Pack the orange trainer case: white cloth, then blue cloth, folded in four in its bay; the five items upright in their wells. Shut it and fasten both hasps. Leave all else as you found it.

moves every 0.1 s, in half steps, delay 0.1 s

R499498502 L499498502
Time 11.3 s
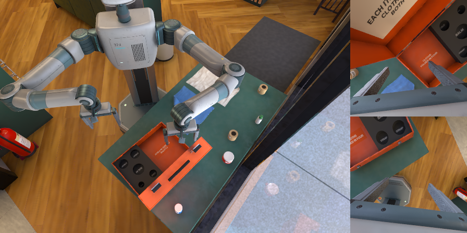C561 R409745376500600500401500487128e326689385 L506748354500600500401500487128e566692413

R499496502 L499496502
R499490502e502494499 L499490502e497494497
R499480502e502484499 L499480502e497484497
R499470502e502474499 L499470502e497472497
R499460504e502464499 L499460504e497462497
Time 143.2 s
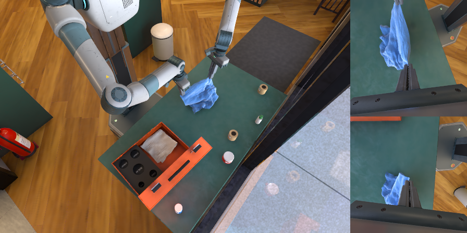C561 R509753430514598510443500582001e443666364 L552754460485598489442500582003e573636535

R458570557 L458570557
R461566552 L461566552e492538512
R462562548 L462562548
R465560544e496542530 L465560544
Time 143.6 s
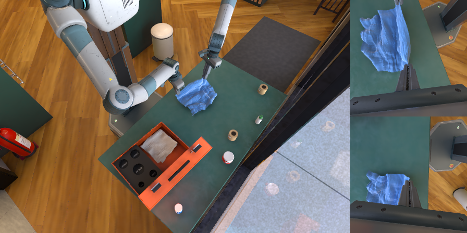C561 R502766441514598510443500582001e441678370 L545767470485598489442500582003e571644540

R472550536 L471550538
R478540529 L478540529
R485524517 L487524517
hold
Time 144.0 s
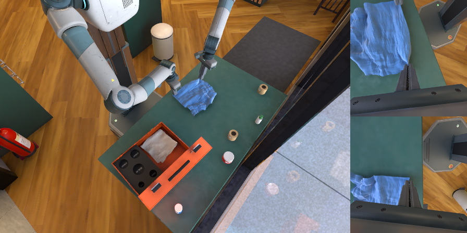C561 R499773445514598510443500582001e441682373 L541773475485598489442500582003e570648541

L495502503
hold
hold
hold
R498498501498500499529 L498498501500500500527
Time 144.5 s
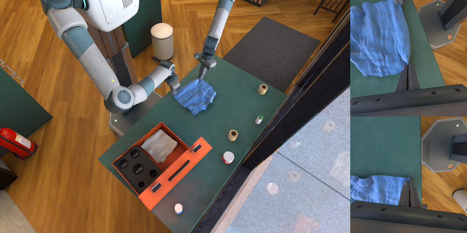C561 R498774446514598510443500582001e440683374 L541774476485598489442500582003e570650542

hold
R498498501
hold
R498492499 L496492499
R498482499 L496482499
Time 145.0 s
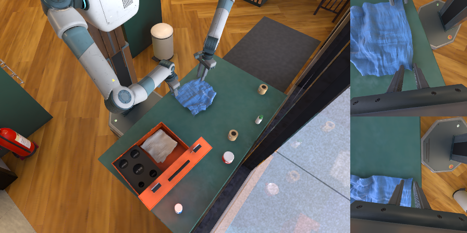C561 R498774446514599510443500582030e440684374 L541775476485598489442500582030e570650542

R498464499 L498462499
R498442499 L498442499
R501428490500500500520 L506426491501500498520
R507422473499500502500 L518422480502500499500
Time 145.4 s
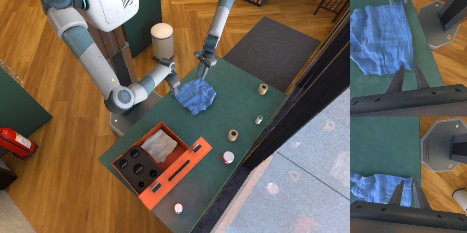C561 R498770446514599510443500582030e441682373 L541770476485598489442500582030e570647544

R519428445499500504500 L540428461503500495500
R531440417496500507500e509432459 L562438440506500493500
R537450400496500507500e507430458 L576450427506502493500e509462436
R538458396496500507500 L580456424506500493500e507468429
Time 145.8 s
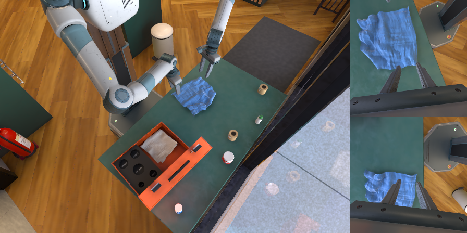C561 R501758439513599509443500582050e442674368 L546759471487599490442500582050e572640542

R532466411497500505500 L569464436504500493500e504474439
R524474434497500505500 L550472453
R512482462 L529482470501500496500
R505488481 L512490487
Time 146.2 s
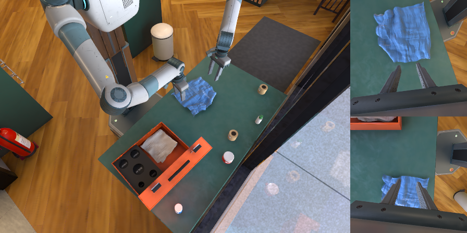C561 R507753424509599507443500582050e443664362 L559753460491599493442500582050e573635532

hold
hold
L498498499
hold
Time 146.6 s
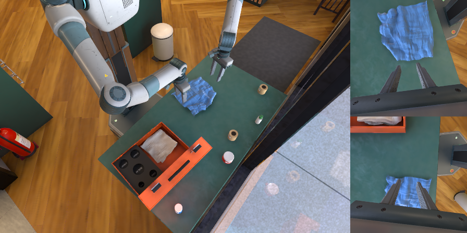C561 R508752422508599506443500582050e443663362 L560752459491599494443500582050e573635532

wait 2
R501508502501498498492 L494506500500500500492
R507520506501498496500 L488518499498498501500
R516542510504496493500 L478540496497496505500
R524560517506494491500 L471560494494492509500
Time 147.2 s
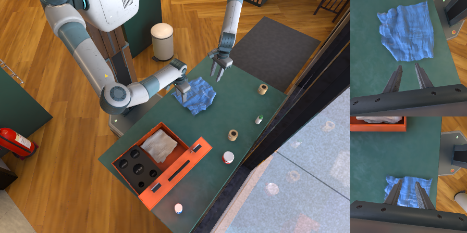C561 R509754422509599506442500581042e443664362 L559754458491599493442500582042e573635531

R530574520509490488500 L465572493492490512500
R530578520509490488500 L465576491491490512500
R523570514507492489500 L471568492
R514558510 L479558494495496505500e489542487
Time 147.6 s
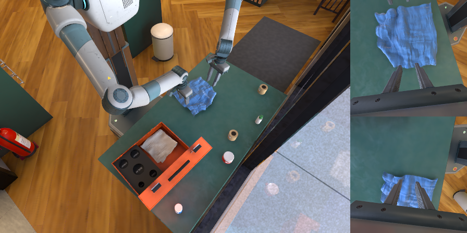C561 R514765425514598512438499579042e442671366 L555765457485598489438500579042e571644531

R507550506502498494500 L488548497e490534483
R503546505501500496500 L492544498498498501500e491530481
R501540502 L494538498
R499532502 L494532498
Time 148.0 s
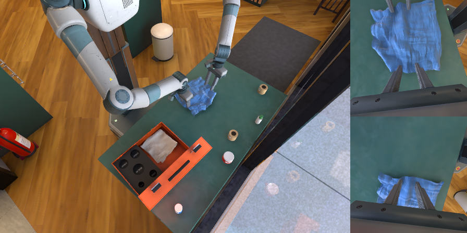C561 R515774426516598513437500578042e442676369 L553774457483598487437500578042e570650529

R498520499 L496520499
hold
R496506499501500498490 L498506501500500500490
R496506499500500500490 L498506501500500500490
